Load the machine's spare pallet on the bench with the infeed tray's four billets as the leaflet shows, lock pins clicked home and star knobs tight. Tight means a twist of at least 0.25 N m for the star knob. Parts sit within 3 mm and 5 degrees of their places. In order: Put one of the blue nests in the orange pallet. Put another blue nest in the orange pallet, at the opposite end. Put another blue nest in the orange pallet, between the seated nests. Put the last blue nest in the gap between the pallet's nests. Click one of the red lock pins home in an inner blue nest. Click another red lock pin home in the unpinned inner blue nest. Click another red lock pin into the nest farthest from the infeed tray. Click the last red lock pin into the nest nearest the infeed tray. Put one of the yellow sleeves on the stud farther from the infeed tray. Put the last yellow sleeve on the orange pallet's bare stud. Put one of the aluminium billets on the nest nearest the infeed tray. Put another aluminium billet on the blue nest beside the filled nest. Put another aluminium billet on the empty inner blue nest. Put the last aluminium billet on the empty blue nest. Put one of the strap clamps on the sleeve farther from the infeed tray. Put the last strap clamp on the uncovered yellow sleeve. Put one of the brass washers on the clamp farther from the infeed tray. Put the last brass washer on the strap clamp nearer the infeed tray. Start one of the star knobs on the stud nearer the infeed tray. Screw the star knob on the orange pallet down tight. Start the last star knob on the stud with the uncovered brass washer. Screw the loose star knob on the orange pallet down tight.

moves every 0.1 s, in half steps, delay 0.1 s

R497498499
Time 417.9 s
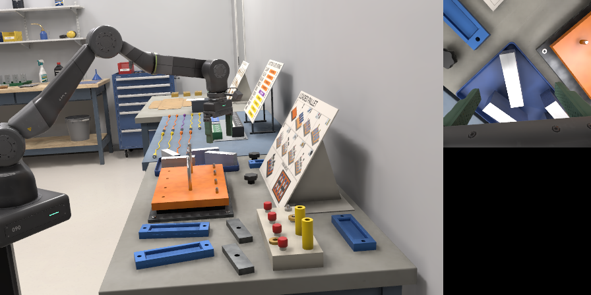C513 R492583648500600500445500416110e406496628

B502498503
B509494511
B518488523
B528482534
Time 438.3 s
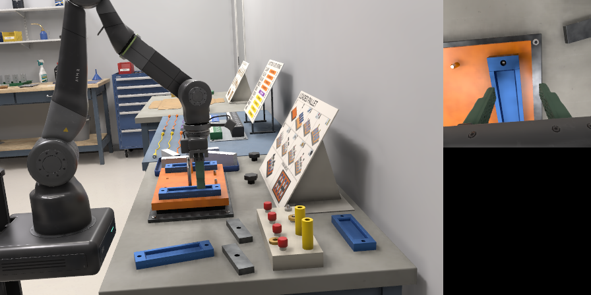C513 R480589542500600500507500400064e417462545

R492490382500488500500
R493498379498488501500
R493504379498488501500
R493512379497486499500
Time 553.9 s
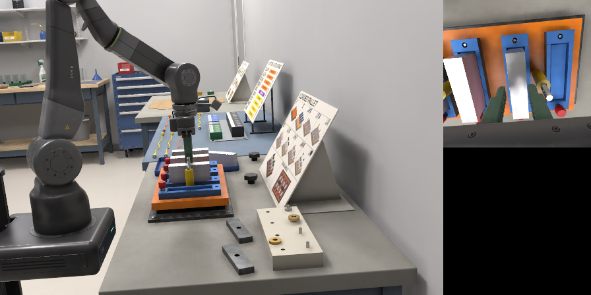C513 R472578572500600500506500400033e404460549

R519462581500512500500
R526476601500522500500
R527490611500528500500
R528500616503528501500
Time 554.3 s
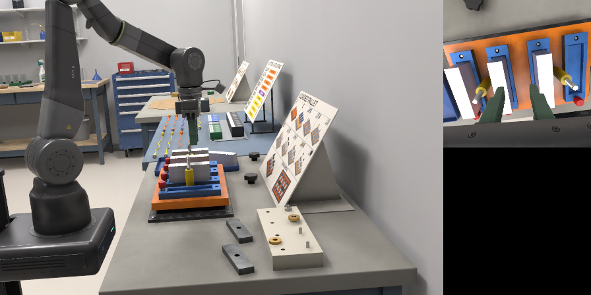C513 R477570590500600499494499400044e409461557

R528508616503528501500
R529514615502528499500
R528520613500528500500
R527524611502528499500
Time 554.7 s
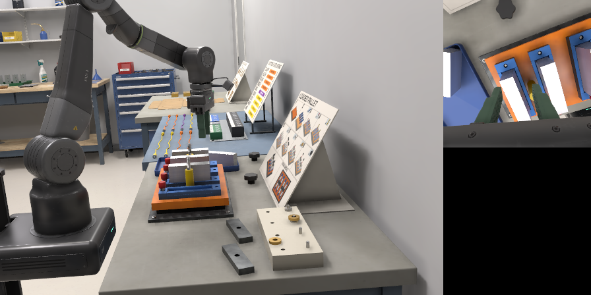C513 R483572615500600499473500404044e419468572

R526532610502528499500
R524538606502528499500
R523546595503522501500
R521546580503514501500
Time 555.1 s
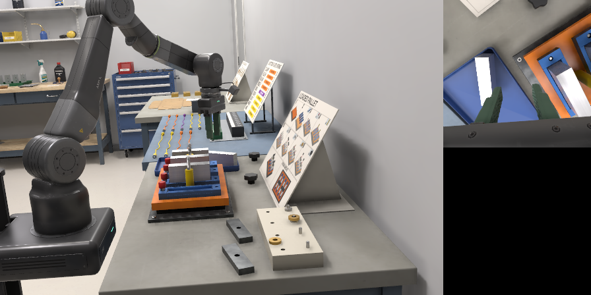C513 R489580639500600499454499411044e427478589

R514540556502508499500
R509530536
R503516517
hold
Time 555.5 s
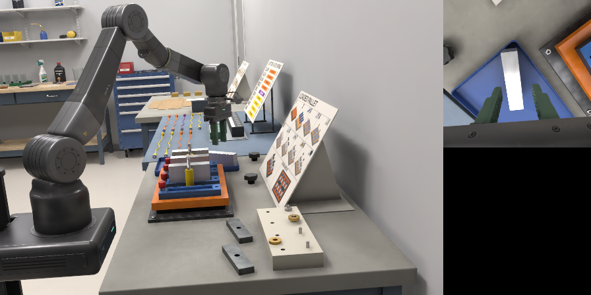C513 R492588650500600499450499414044e431484596

hold
hold
R499512498500498500500
R500528500500496500500
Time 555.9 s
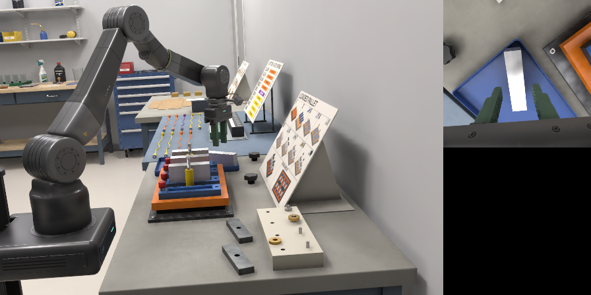C513 R492588650500600500450500413044e432485597

R498540501
R497540499502498499500
R498532497
R499524498
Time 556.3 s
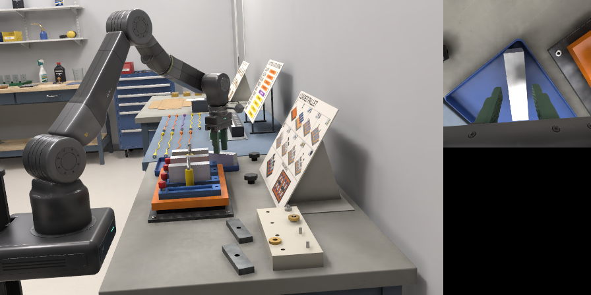C513 R492597651500600500452500412044e433488599

R499518498
R499516498
hold
hold
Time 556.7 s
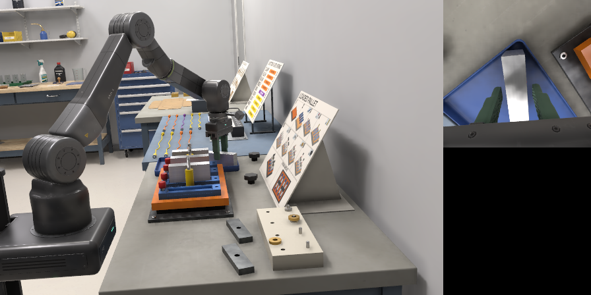C513 R492601651500600500452500412044e434489600

R497498499500500500472
hold
hold
hold
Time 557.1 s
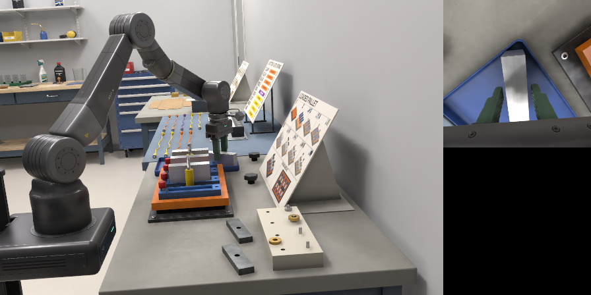C513 R492601651500600500452500412028e434489601

hold
hold
R499478498
R497458495
R495438484
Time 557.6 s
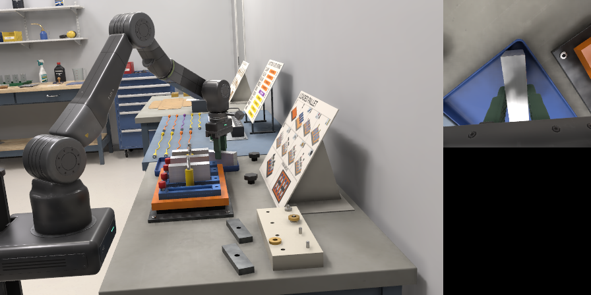C513 R492598651500600500452500412028e433488599

R494426469
R491412448500496500500
R487404434500494500500
R484406421500490500500
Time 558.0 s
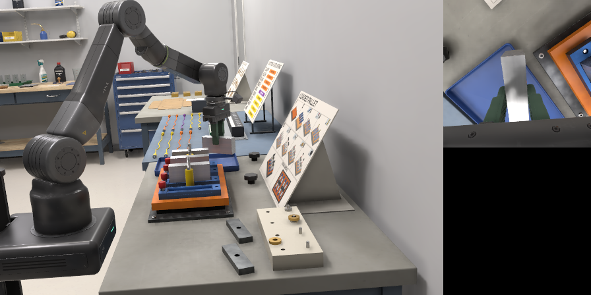C513 R490581641500600500454501411028e427478588

R483412411500486500500
R481422403500482500500
R479430396500480500500
R478440390498480501500
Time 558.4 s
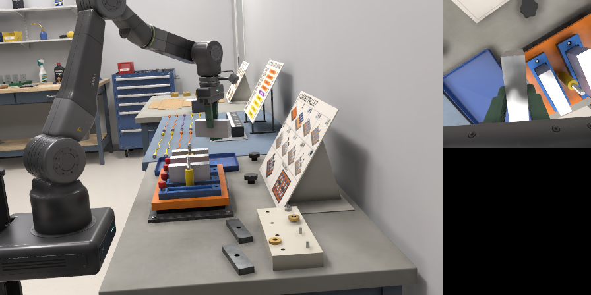C513 R486564621500600501465501406028e418467571

R478448386498480501500
R479458383500478500500
R478464381500478500500
R478472379500478500500
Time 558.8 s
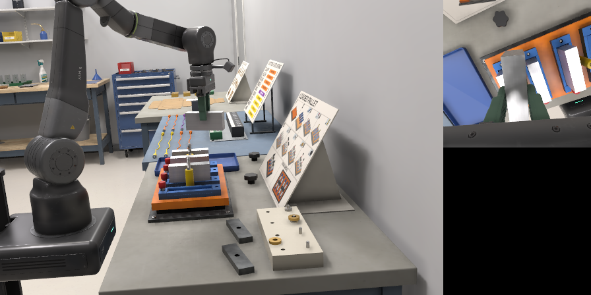C513 R482556597500600501480501402028e407461555

R477480377497478499500
R477492377497476499500
R478504381500478500500
R479520392500480500500
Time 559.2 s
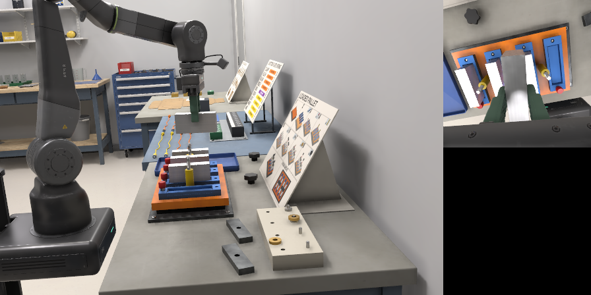C513 R477554572500600501497501400028e396458544

R482536404497484499500
R486552420497490499500
R489566437498494501500
R493578456
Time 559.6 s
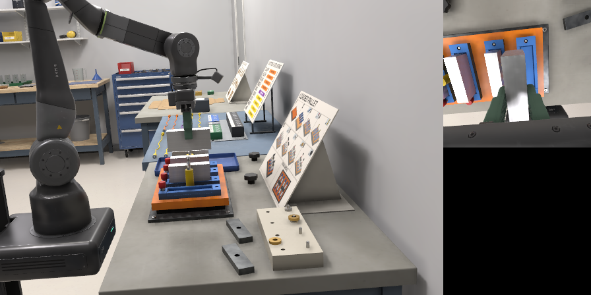C513 R473565555500600501505501400028e395458542

R495584471
R495570484
R498548492
R498522497
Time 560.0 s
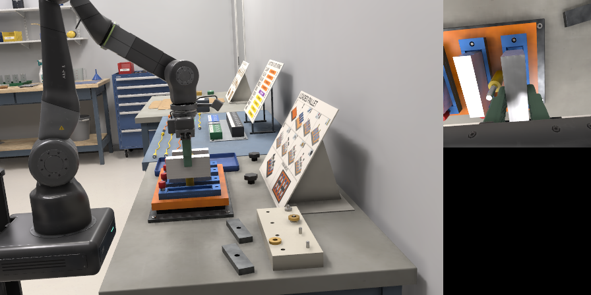C513 R473580550500600500506500400028e404459545

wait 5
R498498501
hold
hold
hold
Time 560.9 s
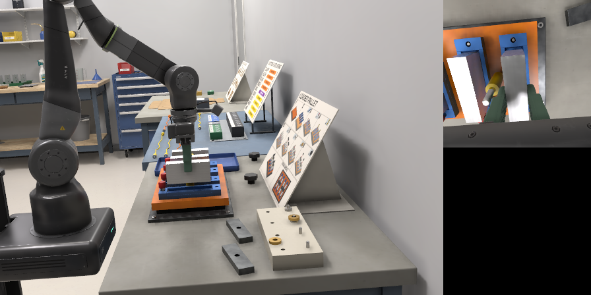C513 R473581551500600500506500400028e405459545

R500508500
R500518500
R498522501
R498518501
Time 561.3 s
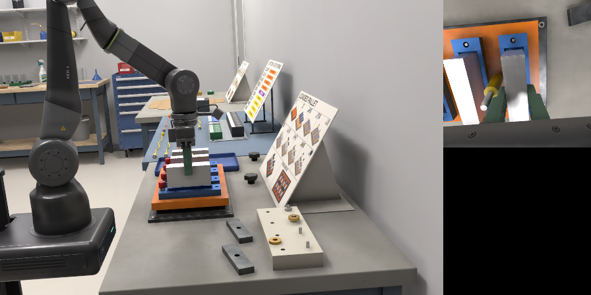C513 R473585551500600500506500400028e408460546

R499516498
R499514498
R497508499
hold
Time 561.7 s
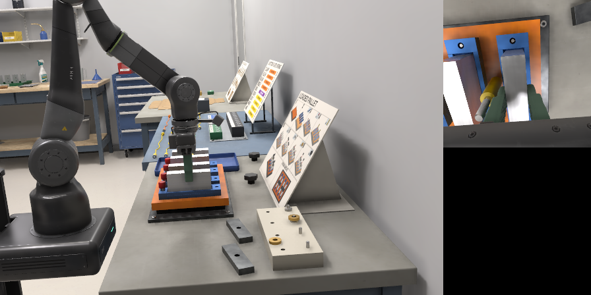C513 R473588551500600500506500400028e411461547

hold
hold
R500502500500500500515
R500502500500500500505
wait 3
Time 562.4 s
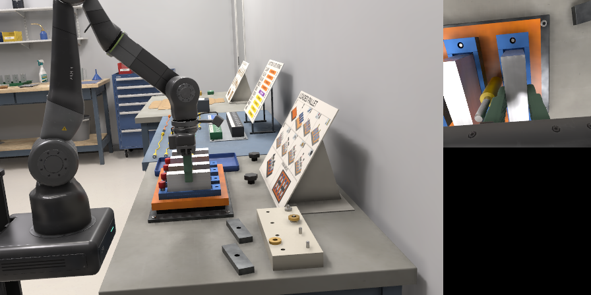C513 R473588551500600500506500400033e411461547

hold
R497490499
R497472499
R501456497
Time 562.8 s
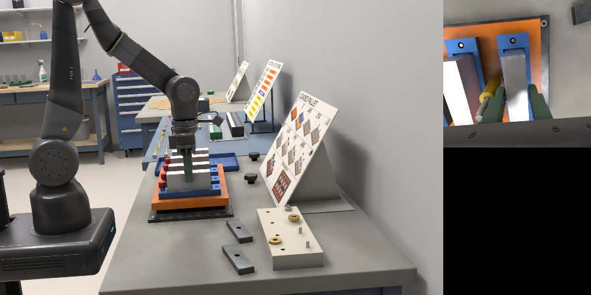C513 R473586551500600500506500400033e409460546

R501444495
R507440480500502500500
R514442457500506500500
R527454431500522500500
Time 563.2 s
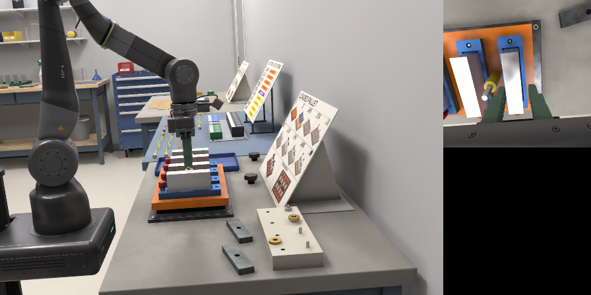C513 R474574546500600500504500400033e401459543

R536472407500544500500
R542492393500560500515
R544508384500566500500
R544520384498568501500
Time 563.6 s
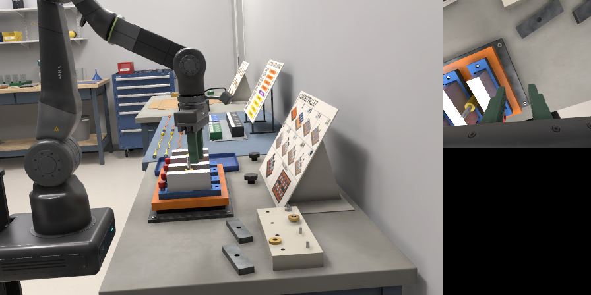C513 R482571524500600501465501406043e408460540

R544528384498568501500
R543538387497566499500
R541546391497564499500
R539556396497562499500
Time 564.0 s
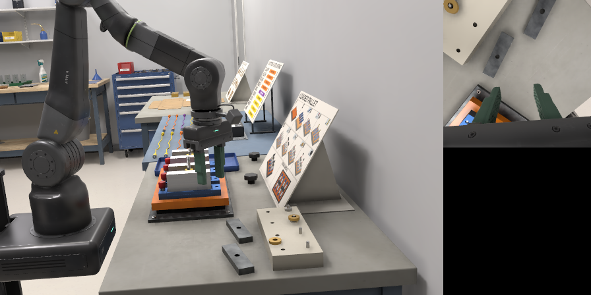C513 R491578500500600501425501433048e424464532

R539564399498560501500
R536568407498552501500
R531570417499540498500
R525560435499526498500
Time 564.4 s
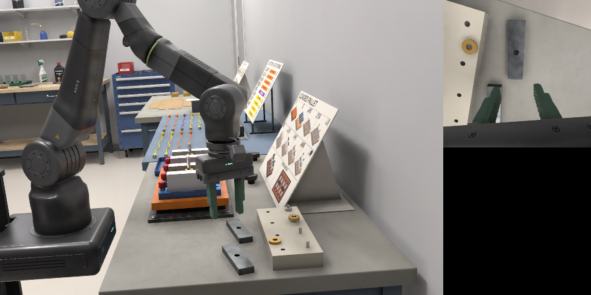C513 R499592480500600501406500465048e441473520

R516546456
R509528476
R502512492
R499502498
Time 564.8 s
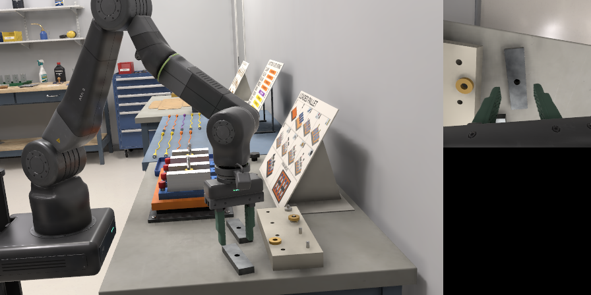C513 R502599474500600501405500470048e447478515

hold
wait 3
R498496504
hold
R498498504
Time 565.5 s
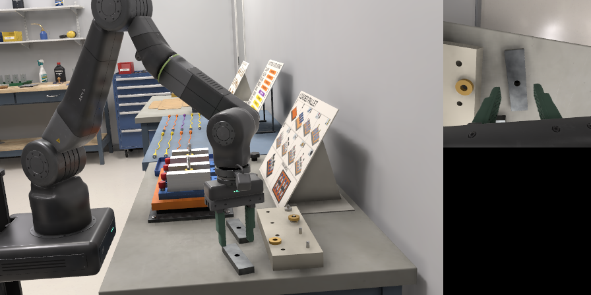C513 R502599474500600501405500470048e447478515

hold
hold
R498516501499502498500
R497532499497502499500
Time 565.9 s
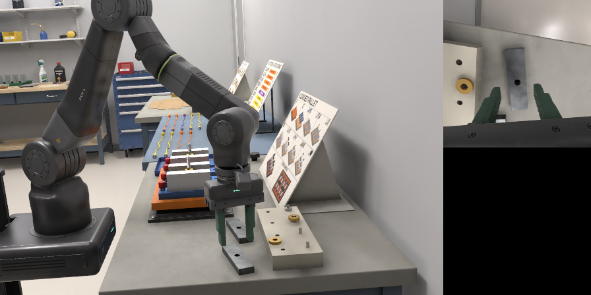C513 R502600474500600500404500471048e447479515

R497536499498502501500
R498530501
R498526501
R498520501
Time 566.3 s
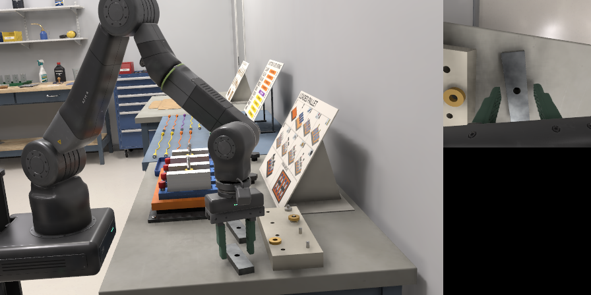C513 R502608474500600500404500471048e451482513

R498510501
hold
hold
R499498503500500500472
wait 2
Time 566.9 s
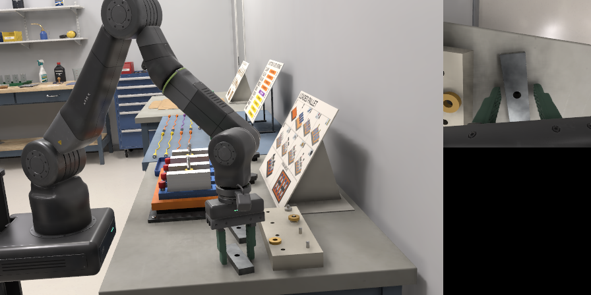C513 R502609474500600500404500471048e452483513

hold
hold
hold
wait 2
R495480507
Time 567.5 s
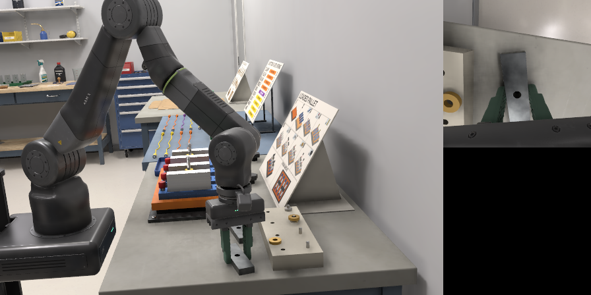C513 R502609474500600500404500471032e452483513

R491460517
R484438537
R478426559499502498500
R472420579499506498500
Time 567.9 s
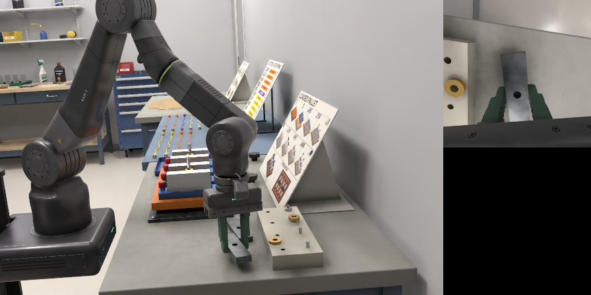C513 R500601479500600500404500472032e444475519

R467422591500508500500
R465426594501508502500
R466428596501508502500
R465432599502508499500
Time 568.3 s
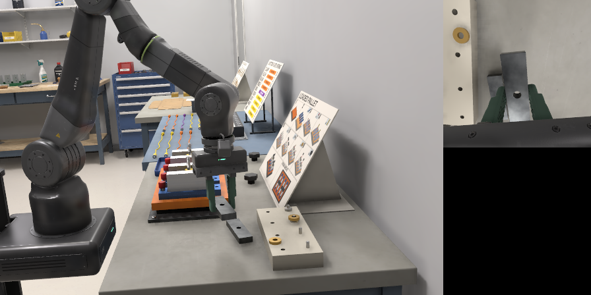C513 R493585498500600499403500477032e428466531

R463434600502510499500
R462438603500510500500
R463440604500510500500
R460448606501510502500
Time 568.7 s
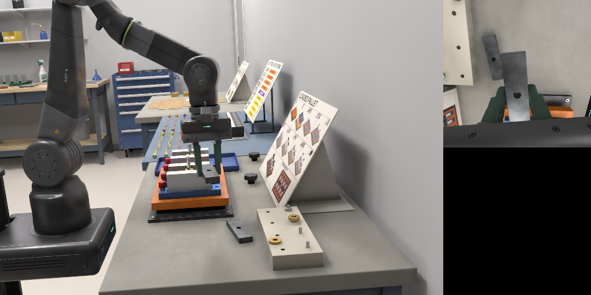C513 R486572520500600499401500484032e410460540

R461454608503510501500
R460468611502510499500
R460482611502510499500
R462502603501508502500
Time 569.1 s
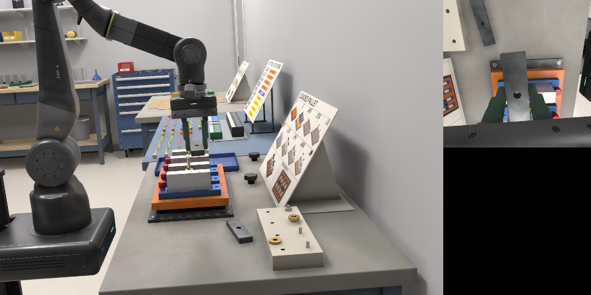C513 R478564543501600499400501491032e397458542

R470518589501506502500
R479526563
R486524540
R493514520
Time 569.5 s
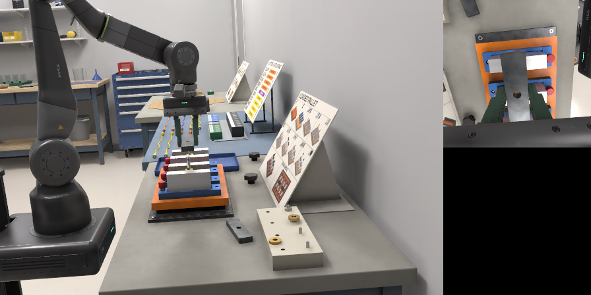C513 R472568559500600499400500495032e397458543

hold
hold
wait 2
R499498498
R501498497
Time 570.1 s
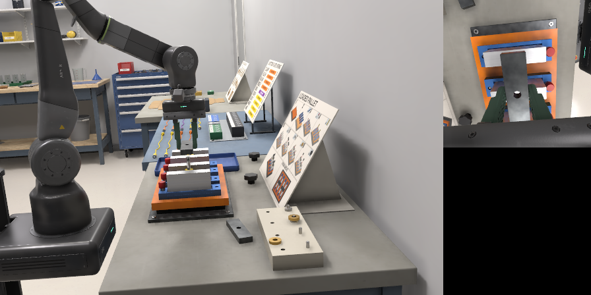C513 R472569561500600499400500495032e397459544

R501498497
hold
R499498498
hold
R499500498
R498510501
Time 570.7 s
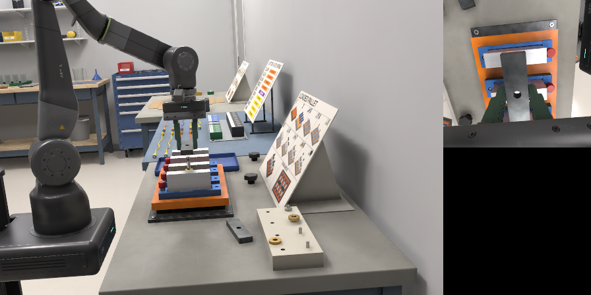C513 R472570560500600499400500495032e398459544

R498520501
R500522500
R499522498
R499526498
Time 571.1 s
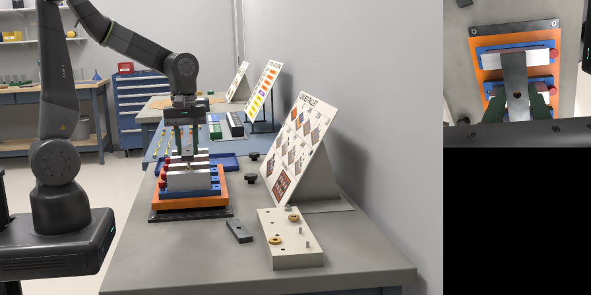C513 R472575561500600499400500495032e401459545

R497530499
R500530500
R499524498
R499512498
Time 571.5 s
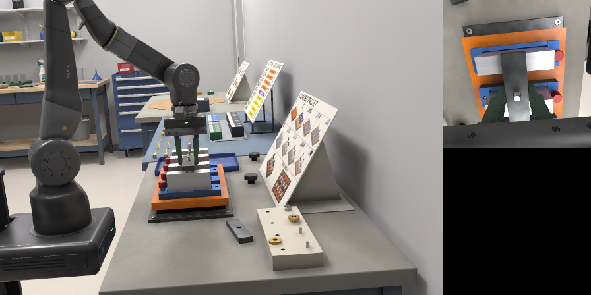C513 R472582561500600499400500495032e406460548

hold
hold
R499496498
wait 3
R500500500500500500516
hold
hold
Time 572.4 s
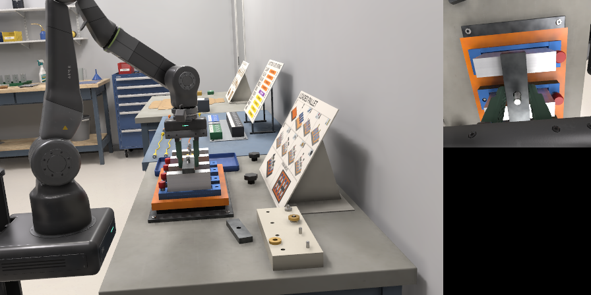C513 R472582560500600499400500495032e406460548

hold
hold
hold
R497494499
R499480498
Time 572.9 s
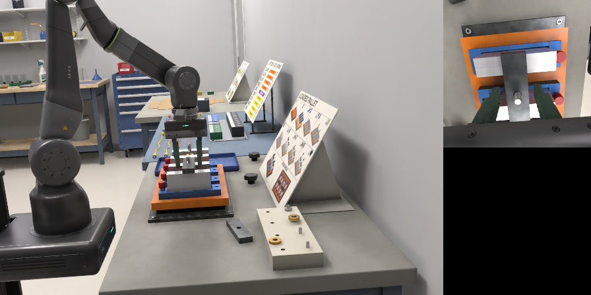C513 R472582561500600499400500495048e406460548

R504468491
R514464473
R529470451500496500500
R546480427500492500500
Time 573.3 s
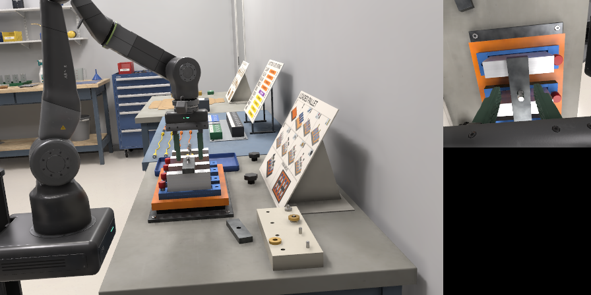C513 R475575555500600500400500494048e403459545

R556492412500490500500
R559504406500488500500
R560518403499486498500
R556534405499486498500
